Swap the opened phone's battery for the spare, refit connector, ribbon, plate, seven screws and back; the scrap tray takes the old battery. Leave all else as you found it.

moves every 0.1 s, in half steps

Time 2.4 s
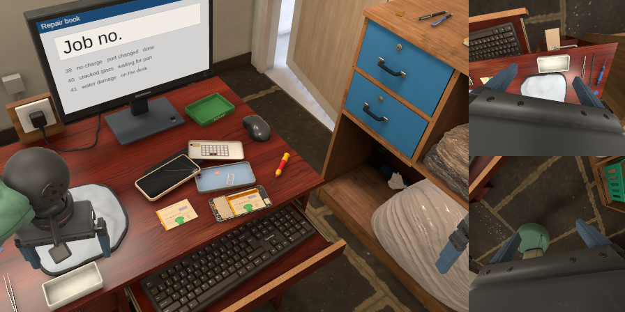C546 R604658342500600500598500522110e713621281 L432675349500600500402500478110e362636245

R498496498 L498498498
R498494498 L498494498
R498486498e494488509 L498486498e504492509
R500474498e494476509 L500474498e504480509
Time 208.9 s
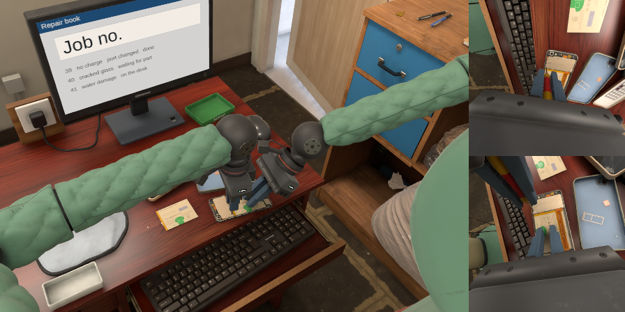C546 R513708411438574475462500593013e658605426 L504700401500600500479500598013e402645327

L500496497500618500500
L498496499500614500500
L500498497501614498500
L500496500501612498500
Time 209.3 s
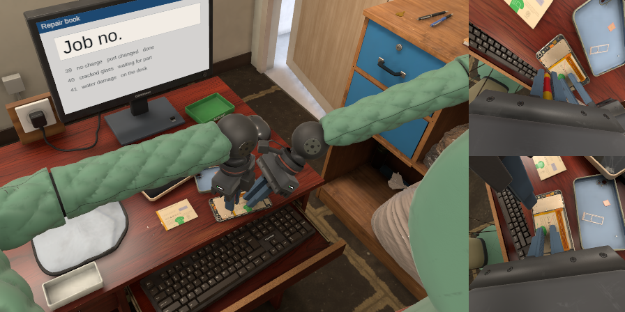C546 R513708411438574475462500593013e658605426 L504699401500600500558500581013e401635330

L500496497501614498500e501464514
L500496497500612500500
L500498497502610501500
L501498498501610498500
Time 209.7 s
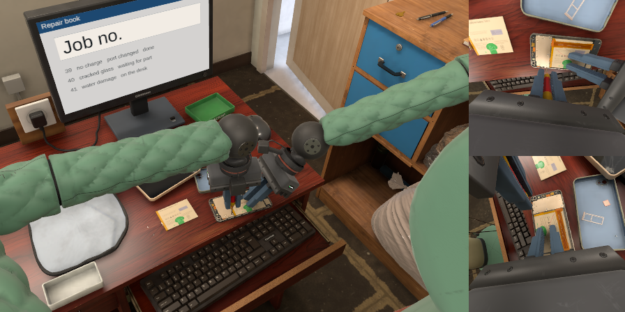C546 R513708411438574475462500593013e658605426 L504699401500600500599500513013e400627332

L498498499501596498500
L498498499500552500500
L500500497
hold
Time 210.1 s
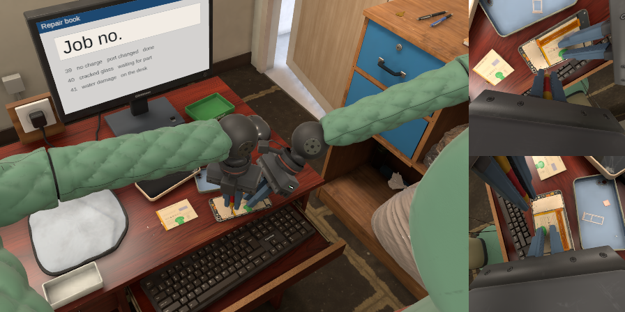C546 R513708411438574475462500593013e658605426 L504700401500600500595499469013e400624333

L500500497502500501500
L498500499e505496507
hold
hold
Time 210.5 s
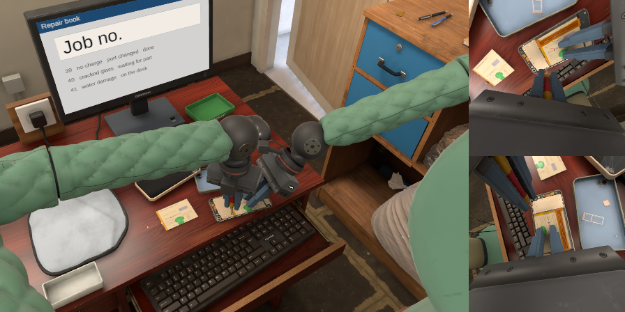C546 R513708411438574475463500593013e658606426 L504700401500600500595500468013e400623333

L500500497
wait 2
L500502497500454500500
L498504499500410500500
L498504499498390499500
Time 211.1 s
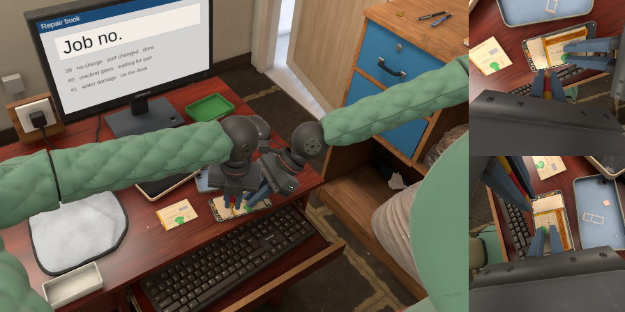C546 R513708411438574475463500593013e658606426 L504700401500600501599500490013e400626333

L498504499498388499500
L500504497500388500500
L500504497502384501500
L498504496500384500500e508544488
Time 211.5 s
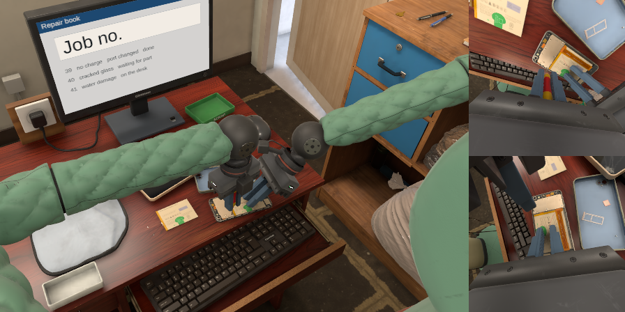C546 R513708411438574475463500593013e658606426 L504700402500600500569500572013e401635330

L498504496500380500500
L498504496500382500500
L500504497500382500500
L500504497500378500500
